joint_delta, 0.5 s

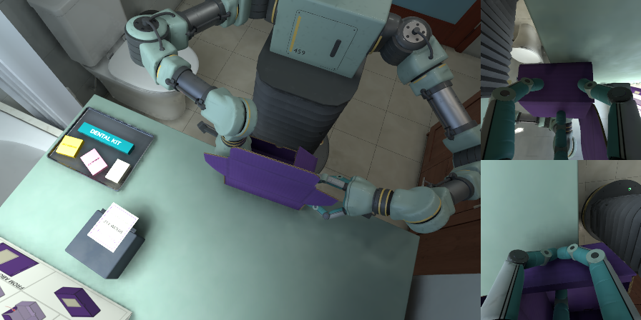R joints 101 28 -93 101 -116 109 77, 485 -101 24, 0 0 -100, -79 62 -1, 5, tips 0 -12 141, 8 -3 139, -9 7 140. L joints 70 52 -61 100 -80 81 44, 483 127 61, -6 -83 -55, 88 22 -42, 67, tips 0 39 147, 34 -19 146, -40 -23 148. Torso joints 251. Base. Camera 770 7 745, -38 -11 -92, -38 93 4

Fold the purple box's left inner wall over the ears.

R497499499498500498500500t500513493i480505489m520479482 L493514499559460436613495t500500500i500500500m506503499 B500500500
